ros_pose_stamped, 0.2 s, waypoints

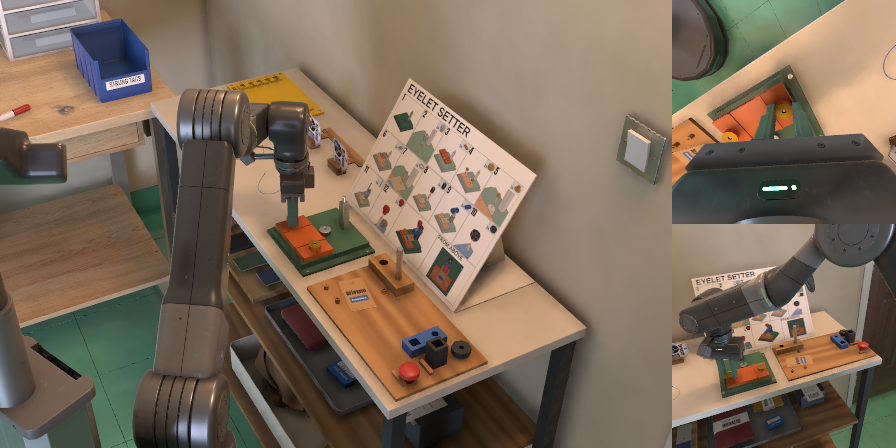R 635 287 49, 0 1 -100, 74 67 1, 23. Base. Camera -492 -709 1136, 63 50 -59, 62 -79 0
pose: {position: {x: 0.6352, y: 0.2873, z: 0.0487}, orientation: {x: 0.403, y: 0.915, z: 0.003, w: 0.000}}
gripper: {position: 0.0233}
base: {forward: 0.0000, left: 0.0000, turn_left: 0.000}

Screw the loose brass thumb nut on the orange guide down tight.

pose: {position: {x: 0.6346, y: 0.2874, z: 0.0495}, orientation: {x: 0.460, y: 0.888, z: 0.003, w: 0.000}}
gripper: {position: 0.0332}
base: {forward: 0.0001, left: 0.0002, turn_left: 0.000}
